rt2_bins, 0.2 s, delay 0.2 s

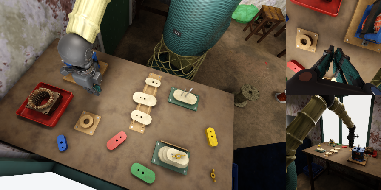R 832 -16 101, 1 0 -100, -92 -39 0, 9. Camera 938 293 642, -38 -23 -89, -66 75 9

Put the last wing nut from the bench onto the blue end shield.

0 114 112 151 128 128 197 254
